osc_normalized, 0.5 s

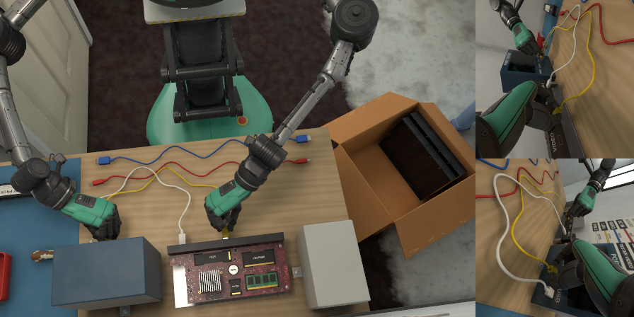R 656 -257 57, 58 2 -81, 4 100 5, 2, tips 9 35 124, 16 58 125, 6 45 62, -10 43 56, -22 42 50. L 665 11 57, 59 -2 -81, -4 100 -5, 2, tips 14 -34 124, 17 -57 125, 7 -45 63, -10 -43 56, -22 -42 51. Base. Camera 883 12 1004, -37 5 -93, 13 99 0

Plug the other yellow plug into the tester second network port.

[0.003, -0.005, -0.005, 0.000, 0.000, 0.000, 1.00, 0.006, 0.003, 0.003, 0.000, 0.006, 0.005, 0.000, 0.000, 0.000, 0.000, 0.000, 0.000, 0.000, 0.000, 0.000, 0.000, 0.000, 0.000, 0.000, 0.000, 0.000, 1.00, 0.000, 0.000, 0.000, 0.000, 0.000, 0.000, 0.000, 0.000, 0.000, 0.000, 0.000, 0.000, 0.000, 0.000, 0.000, 0.000, 0.000, 0.000]
